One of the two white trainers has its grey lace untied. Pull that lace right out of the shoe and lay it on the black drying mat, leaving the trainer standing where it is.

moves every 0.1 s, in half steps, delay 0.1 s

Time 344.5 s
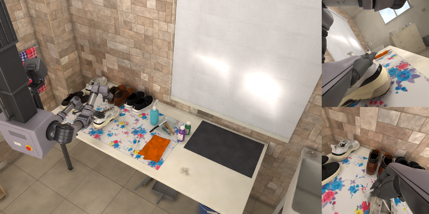C539 R378848701460592503545516588000t511544624i520547625m505545562r488543556l472540551e361822604 L362880663542586471416549524033t555396574i531351589m505347602r480355597l455373578e291840613

R496464500t505516494i499485493 Lt499500500i492503501r509516515l502499497
R496488496 Li492503501r509516515l502499496
Rt506516494 Li492503501r509516515l502499496
Ri499486493 Lt499500500i492503501r509516515l502499496
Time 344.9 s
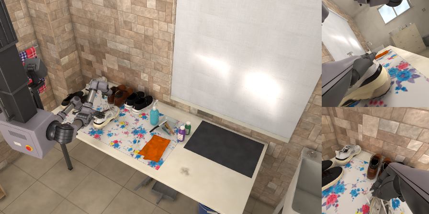C539 R377840702461592504542514589000t510544624i520545624m505545562r488543556l472540551e361819605 L362880663542586471416548524033t556397574i531351589m505347602r480355597l455373579e291840613

Rt507517494 Lt494498500i492503501r509516515l502499497
Lt501500500i492503501r509516515l502499497
Ri499486493 Lt501500500i492503501r509516515l502499497
Ri499485492 Lt499500500i492503501r509517516l502499496
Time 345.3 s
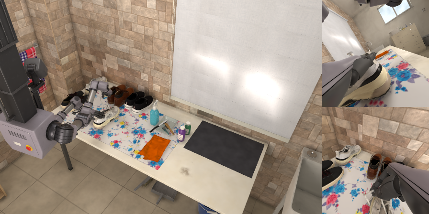C539 R378840702461592504542514589000t510545624i520545624m505545562r488543556l472540551e361819605 L362880663542586471416548524033t557397574i531351589m505347602r480355597l455373579e291840613

Rt507518493 Lt495498500i492503501r509517516l502499496
Lt497498500i492503501r509517515l502499496
Ri499485492 Lt503500500i492503501r509517515l502499497
R494486499504498500500 Lt499500500i492503501r509517515l502499497
R485458504510494501500 Lt497499501i492503501r509516515l502499497
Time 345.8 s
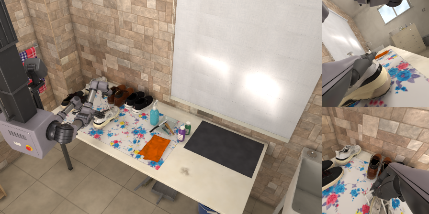C539 R377840702461592504542514589000t510545624i520545624m505545562r488543556l472540551e361819605 L362880663542586471416549524033t558397574i531351589m505347602r480355597l455373579e291840613

R477436510512492501500 Lt496499501i492503501r509516515l502499496
R475432509512492499500 Li492503501r509516515l502499496
R477430510514492500500 Lt496498500i492503501r509516515l502499496
R477430510514492500500 Li492503501r509517515l502499496
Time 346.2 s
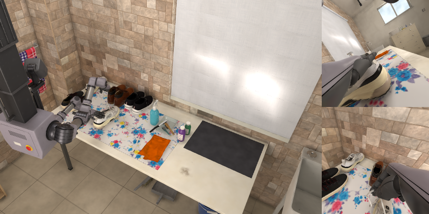C539 R373826705460591510537506593000t510545624i520545624m505545562r488543556l472540551e360816607 L362880663542586471416549524033t557397575i531351589m505347602r480355597l455373579e291840613

R483448506510494501500 Li492503501r509517516l502499496
R490476501 Lt497499500i492503501r509517516l502499496
Li492503501r509517515l502499496
Lt496498500i492503501r509517515l502499497
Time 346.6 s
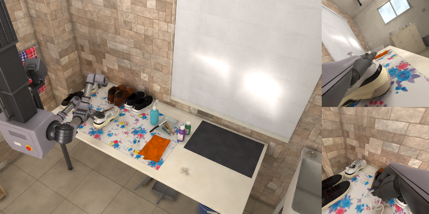C539 R371818707460590514534500594000t510545624i520545624m505545562r488543556l472540551e359812608 L362880663542586471416549524033t557397574i531351589m505347602r480355597l455373578e291840613

Lt495498500i492503501r509517515l502499497
Lt494498500i492503501r509516515l502499497
Li492503501r509516515l502499496
Li492503501r509516515l502499496
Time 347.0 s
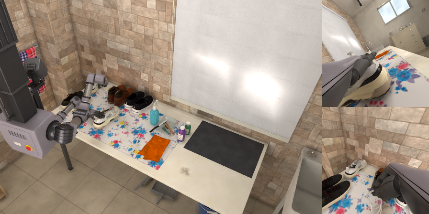C539 R370818707460590514534500594000t510545624i520545624m505545562r488543556l472540551e359812608 L362880663542586471416549524032t556396574i531351589m505347602r480355597l455373579e291840613

Li492503501r509517515l502499496
Li492503501r509517515l502499496
Li492503501r509517516l502499497
Li492503501r509516515l502499497
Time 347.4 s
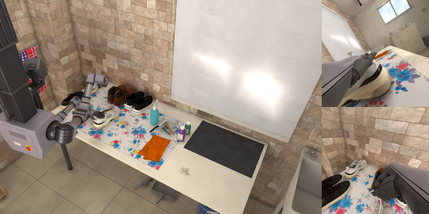C539 R371818707460590514534500594000t510545624i520545624m505545562r488543556l472540551e359812608 L362880663542586471416549524032t556396574i531351589m505347602r480355597l455373578e291840613

R498502496 Lt494498500i492503501r509516515l502499497
Li492503501r509517515l502499496
Li492503501r509517515l502499496
Li492503501r509517515l502499496
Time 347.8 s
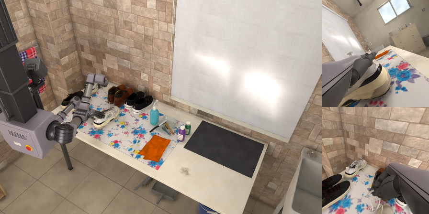C539 R371818707460590514534500594000t510545624i520545624m505545562r488543556l472540551e359812608 L362880663542586471416549524032t556396574i531351589m505347602r480355598l455373579e291840613

Li492503501r509516515l502499496
Li492503501r509516515l502499496
Li492503501r509516515l502499496
Li492503501r509516515l502499497
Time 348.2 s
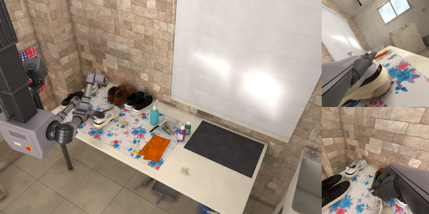C539 R370818707460590514534500594000t510545624i520545624m505545562r488543556l472540551e359812608 L362880663542586471416549524032t556396574i531351589m505347602r480355597l455373578e291840613

Li492503501r509517516l502499497
Li492503501r509517516l502499497
Li492503501r509517516l502499497
Lt494498501i492503501r509517515l502499496
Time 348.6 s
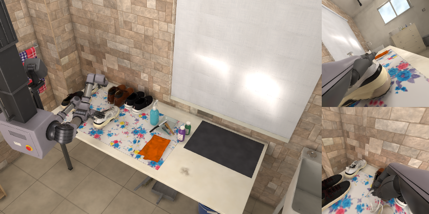C539 R370818707460590514534500594000t510545624i520545624m505545562r488543556l472540551e359812608 L362880663542586471416549524032t556396574i531351589m505347602r480355598l455373579e291840613

Li492503501r509517515l502499496
Lt493498500i492503501r509517515l502499496
Li492503501r509516515l502499496
Li492503501r509516515l502499496
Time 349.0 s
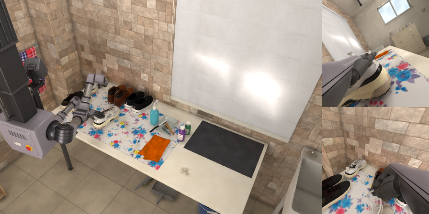C539 R370818707460590514534500594000t510545624i520545624m505545562r488543556l472540551e359812608 L362880663542586471416549524033t556396575i531351590m505347602r480355598l455373579e291840613

Li492503501r509516515l502499496
Lt493497500i492503501r509517515l502499497
Li492503501r509517515l502499497
Li492503501r509517515l502499497
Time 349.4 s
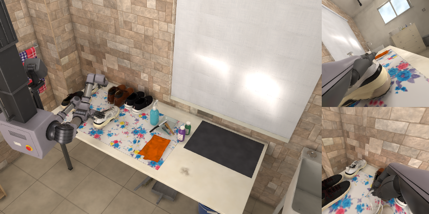C539 R370818707460590514534500594000t510545624i520545624m505545562r488543556l472540551e359812608 L362880663542586471416549524032t556396574i531351589m505347602r480355597l455373579e291840613

Lt494498500i492503501r509516515l502499496
Li492503501r509516515l502499496
Li492503501r509516515l502499496
Lt492498501i492503501r509516515l502499497
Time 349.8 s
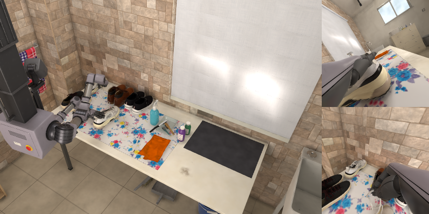C539 R370818707460590514534500594000t510545624i520545624m505545562r488543556l472540551e359812608 L362880663542586471416549524032t556396574i531351589m505347602r480355597l455373578e291840613

Li492503501r509517515l502499497
Li492503501r509517515l502499497
Lt492497500i492503501r509517515l502499496
Li492503501r509516515l502499496
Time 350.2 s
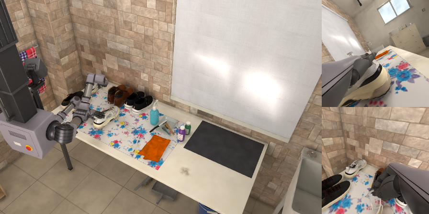C539 R370818707460590514534500594000t510545624i520545624m505545562r488543556l472540551e359812608 L362880663542586471416549524033t556397575i531351590m505347602r480356597l455373579e291840613

Li492503501r509516515l502499496
Li492503501r509516515l502499496
Lt490496500i492503501r509516516l502499497
Li492503501r509517516l502499497
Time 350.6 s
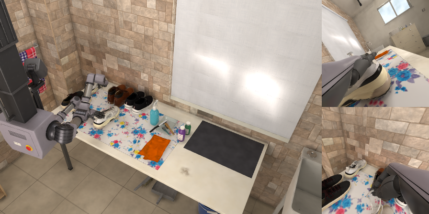C539 R370818707460590514534500594000t510545624i520545624m505545562r488543556l472540551e359812608 L362880663542586471416549524033t557397575i531351589m505347602r480355597l455373578e291840613

Lt489496500i492503501r509517516l502499497
Lt487496500i492503501r509515514l502499497
Lt489496500i492503501r509515514l502499496
Li492503501r509515514l502499496
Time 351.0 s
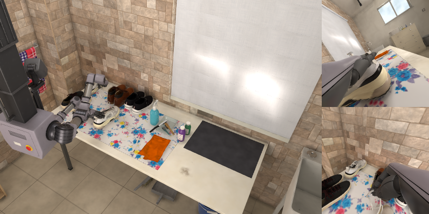C539 R370818707460590514534500594000t510545624i520545624m505545562r488543556l472540551e359812608 L362880663542586471416549524032t556396575i531351589m505347602r480355598l455373579e291840613

Lt493497499i492503501r509516514l502499496
Lt491497500i492503501r509516514l502499496
Lt491497500i492503501r509516515l502499497
Lt492498500i492503501r509516515l502499497
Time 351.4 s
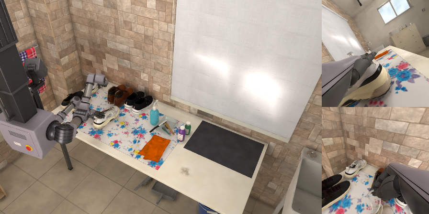C539 R370818707460590514534500594000t510545624i520545624m505545562r488543556l472540551e359812608 L362880663542586471416549524032t556396574i531351589m505347602r480355597l455373578e291840613

Lt491497500i492503501r509516515l502499497
Li492503501r509516515l502499497
Li492503501r509516515l502499497
Lt491498501i492503502r509516515l502499496
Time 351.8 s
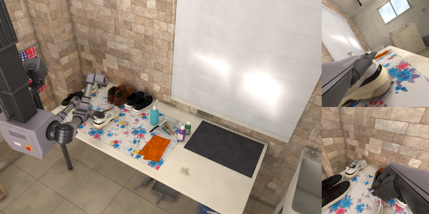C539 R370818707460590514534500594000t510545624i520545624m505545562r488543556l472540551e359812608 L362880663542586471416549524032t556396574i531351589m505347602r480355597l455373579e291840613

Li492503502r509516515l502499496
Li492503502r509516515l502499496
Lt491497500i492503502r509517515l502499497
Li492503502r509517515l502499497
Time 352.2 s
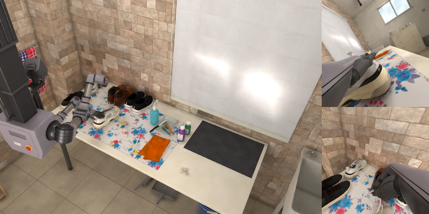C539 R370818707460590514534500594000t510545624i520545624m505545562r488543556l472540551e359812608 L362880663542586471416549524032t555396575i531351589m505347602r480355597l455373578e291840613

Li492503502r509517515l502499497
Li492503501r509516515l502499496
Li492503501r509516515l502499496
Li492503501r509516515l502499496
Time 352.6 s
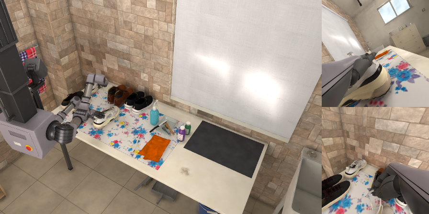C539 R370818707460590514534500594000t510545624i520545624m505545562r488543556l472540551e359812608 L362880663542586471416549524032t556396575i531351589m505347602r480355597l455373579e291840613

Li492503502r509516515l502499497
Li492503502r509516515l502499497
Li492503502r510516515l502499497
Li492503501r510516515l502499496
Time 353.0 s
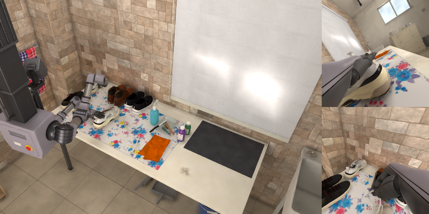C539 R370818707460590514534500594000t510545624i520545624m505545562r488543556l472540551e359812608 L362880663542586471416549524032t556396575i531351589m505347602r480355597l455373579e291840613

Li492503501r510517515l502499496
Li492503501r510517515l502499496
Li492503502r510517515l502499497
Li492503501r510516515l502499497
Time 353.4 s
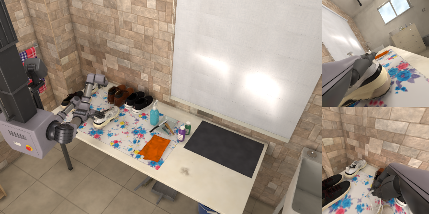C539 R370818707460590514534500594000t510545624i520545624m505545562r488543556l472540551e359812608 L362880663542586471416549524032t556396575i531351590m505347602r480356597l455373578e291840613

Li492503501r509516515l502499497
Li492503501r510516515l502499496
Li492503502r510516515l502499496
Li492503502r510516515l502499496
R498506496 Li492503502r510516516l502499497
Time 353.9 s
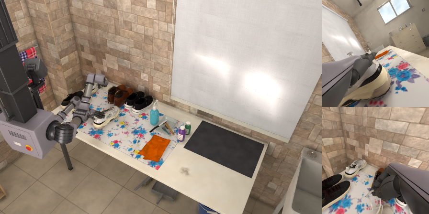C539 R370818707460590514534500594000t510545624i520545624m505545562r488543556l472540551e359812608 L362880663542586471416549524032t556396575i531351589m505347602r480355597l455373578e291840613

R494528501498500502500 Li492503501r510516516l502499497
R487552509496498504500 Lt490497499i492503501r510517516l502499497
R483570512493496505500 Li492503501r510518516l502499496
R483570512493496505500 Li492503502r510518516l502499496
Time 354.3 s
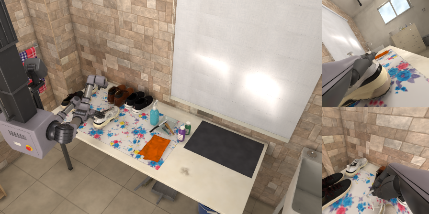C539 R369824708458590512533503594000t510545624i520545624m505545562r488543556l472540551e358813608 L362880663542586471416549524032t555396574i531351589m505347602r480355598l455373579e291840613

R487572511495498506500 Lt490497500i492503501r510517515l502499496
R491572507 Lt489497501i492503501r509516514l502499496
R496572502500500502500 Li492503501r510516514l502499496
R498574500 Lt490497501i492503502r510516515l502499496
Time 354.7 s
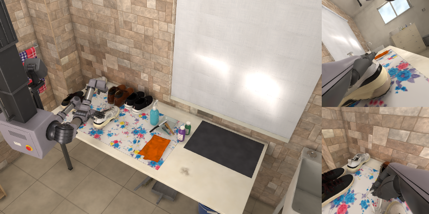C539 R366841711455589509532507595000t510545624i520545624m505545562r488543556l472540551e359815607 L362880663542586471416549524032t555396574i531351589m505347602r480355597l455373579e291841613

R500574500500500500500 Lt491497500i492503502r510516515l502499496
R500572500 Li492503501r510516515l502499496
R500552498t506509496i499493496m500500502r500500501l500499501 Li492503502r510516515l502499497
R501532494502500498500t505493500i501509501m500500504r500499505l500499504 Li492503502r510516515l502499497
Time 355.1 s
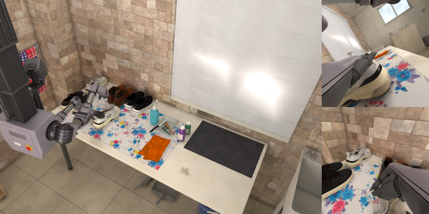C539 R366854712455589509531507595000t510546624i520545624m505545563r488543556l472540551e359818606 L362880663542586471416549524032t556396574i531351589m505347602r480355597l455373578e291840613

R501522494t503483501i502522502m500499510r500500507l501498508 Li492503502r510516515l502499497
R501518494t502478501i502522502m500500508r500497507 Li492503502r510516515l502499497
R500512496502500500500t504483501i502518502m500500506r500498506 Li492503502r510516515l502499497
R500506496t502492500m500500503 Li492503502r510516515l502499497
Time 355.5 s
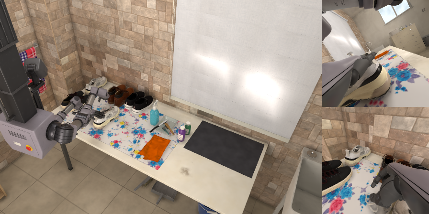C539 R367857712455589510531505595014t513527624i522566625m505544572r489540565l473538559e359820605 L362880663542586471416549524032t556396574i531351589m505347602r480355597l455373579e291840613

R508494501513500493500m500499502 Lt490497501i492503502r510516515l502499496
R519482508526502487500 Li492503502r510516515l502499496
R524462503518506486500 Li492503502r510516515l502499496
R529446493503512488500t500502500i500498500 Lt488497500i492503502r510516515l502499496
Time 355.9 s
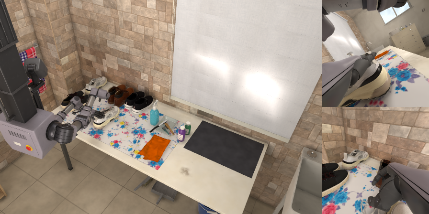C539 R370855713461590520532493594017t515524624i522569626m505544574r489540566l473538559e359823603 L362880663542586471416549524033t556396575i531351589m505347602r480355597l455373579e291840613

R547456479491514489500t500505500i499494500 Lt487496500i492503502r510516515l502499497
R566488463483512490500t500505500 Lt488497499i492503501r510516515l502499497
R584514451479510490500t500504500i499494500 Lt490497499i492503501r510516515l502499497
R588526447479510490500t500504500i499494500 Li492503501r510516515l502499497
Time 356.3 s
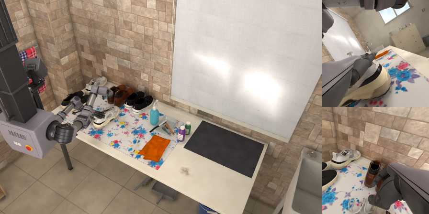C539 R381848709470594517540496592010t515529624i522564626m505544574r489540566l473538559e360823603 L362880663541586471416548524032t555396575i531351590m505347602r480355597l455373579e291840613

R591534443479508488500 Lt489497499i492503501r510516515l502499496
R588534445479508488500t500504500 Li492503501r510516515l502499496
R558522464485506492500t500501500i500497499 Lt490497500i492503501r510516515l502499496
R524510483t500506498i499493497m500500499r500500498l500500499 Lt491497500i492503501r510516515l502499496
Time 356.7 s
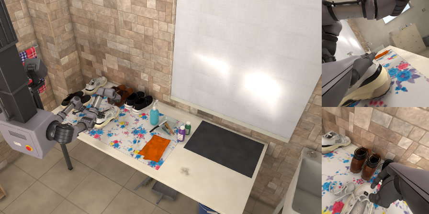C539 R400854698478597505546506589004t515533624i521558626m505544574r489540566l473538559e368825601 L362880663542586471416549524032t555396574i531351590m505347602r480355597l455373579e291840613

Rt500501500i500501500m500500501r500500499l500500501 Li492503501r510516515l502499497
Lt490497500i492503501r510516515l502499497
Rm500500501r500500501l500500501 Li492503501r510517515l502499497
R496504496500498500500 Li492503501r510517515l502499497
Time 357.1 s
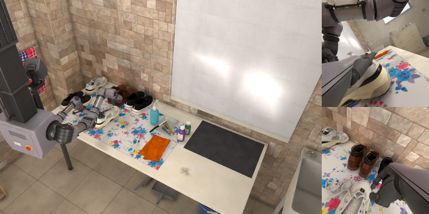C539 R401854697478598504546507588002t515534624i521558625m505544575r489540565l473538560e370825601 L362880663542586471416549524032t555396574i531351589m505347602r480355597l455373579e291840613

R484516496505488494500 Li492503501r510517515l502499496
R472534495507478489500 Lt489497501i492503501r510516515l502499496
R467544492507476487500 Li492503501r510516515l502499496
R471544493509476487500 Li492503501r510516515l502499496
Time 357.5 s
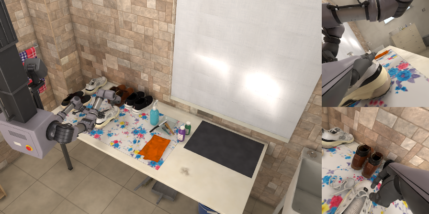C539 R397859697484599505535500594003t515534624i521559626m505544575r489540566l473538560e367829598 L362880663542586471416549524032t555396575i531351589m505347602r480355597l455373579e291840613

R481544494507484491500 Lt490497500i492503501r510516515l502499496
R489542495 Li492503501r510516515l502499496
R494534495 Li492503501r510516515l502499497
R498524496 Li492503501r510516515l502499497
